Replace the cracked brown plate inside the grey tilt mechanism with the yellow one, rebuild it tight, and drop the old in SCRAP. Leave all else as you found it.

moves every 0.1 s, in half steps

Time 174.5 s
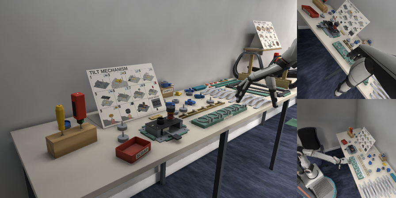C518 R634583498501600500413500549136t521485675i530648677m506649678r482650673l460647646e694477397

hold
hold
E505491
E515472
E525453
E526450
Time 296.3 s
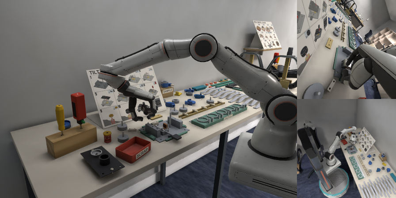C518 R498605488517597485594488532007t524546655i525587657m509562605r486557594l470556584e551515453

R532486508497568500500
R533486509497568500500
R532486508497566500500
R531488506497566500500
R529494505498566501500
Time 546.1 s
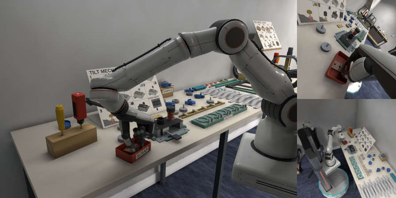C518 R489608431507600496563499578006t519550676i522592678m509563593r486559583l469558575e561505421

hold
hold
Rt500502500i500498500
Rt499500500i500499500
R503496500t500499500i500501500
Rt500498500i500502500
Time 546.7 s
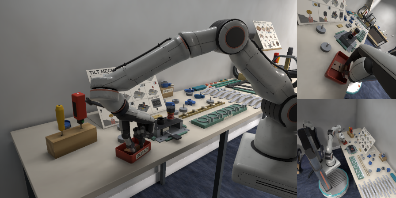C518 R489608431507600496563499578008t519549677i522593678m509563593r486559583l469558575e561505421

Rt500498500
hold
R501494502t502493500m500500503r500499503l500499502
R501486502i500499500m499502505
R503474500i500498500m499499509l501497505
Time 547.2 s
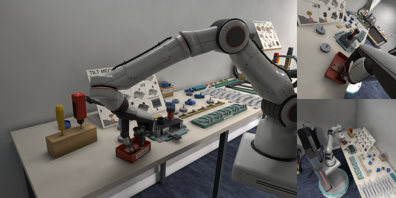C518 R489606432507600496563499578016t520542677i522595678m509564597r486558586l469557577e561505422

R503462500t501498500i500497500r500500503l502497505
R502446499m500498506
R502434499m500500503r500500503l501500503
R506426495m500500502r500500503
R512422490r500500503l500501502
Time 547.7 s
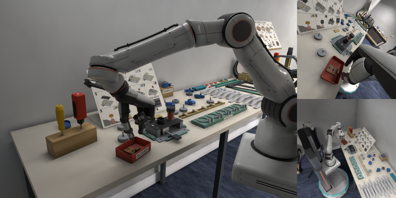C518 R489590431507600495563499578015t521541677i522593678m509561605r486558590l470555583e565501422

R517418483m500500501r500500503
R522416477l500501502
R527414470r500499502
R529414466
R528420467
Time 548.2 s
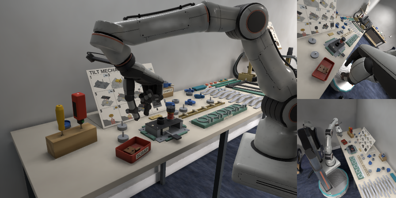C518 R495567423506600495563499578015t521541677i522592678m509561605r486557594l470556585e573494421

R524432476
R517454483
R511472488
R506488495
hold
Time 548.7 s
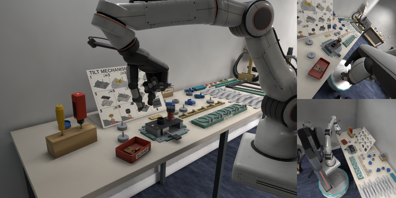C518 R498558420507600495563499578015t521541677i522592678m509561605r486557594l470556585e576493420

hold
hold
hold
hold
hold
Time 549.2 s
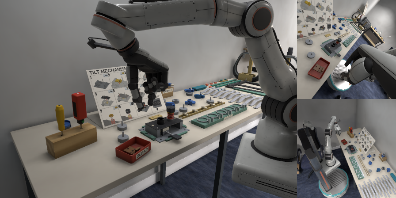C518 R498559420507600495563499577015t521541677i522592678m509561605r486557594l470556585e576493420

hold
hold
hold
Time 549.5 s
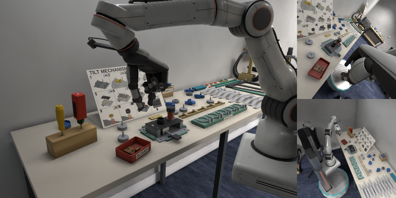C518 R498559420507600495563499577015t521541677i522592678m509561605r486557594l470556585e576493420

hold
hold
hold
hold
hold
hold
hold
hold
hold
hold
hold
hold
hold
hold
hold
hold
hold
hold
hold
Rm499500500
hold
hold
hold
hold
Ri501500500
hold
hold
Rm499500500
hold
hold
hold
Rm499500500
hold
Ri501500500m499500500
Rm499500500
Ri501500500
Ri501500500m499500500
Rm499500500
Rm499500500
Rm499500500
Ri500501500
Rm499500500
Ri501501500m499500500
hold
Rm499500500
Rm499500500
Rm499500500
Ri501500500m499500500
Rm498500500
hold
hold
Rm499500500
Ri500501500
Rm498500500
Ri501500500
Ri501500500
hold
Rm499500500
hold
hold
hold
hold
Rr499500500
hold
hold
hold
hold
hold
hold
hold
hold
hold
hold
hold
Rr499500500
hold
hold
hold
hold
hold
hold
hold
hold
hold
hold
hold
Rr501500500
hold
Rr500499500
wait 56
done
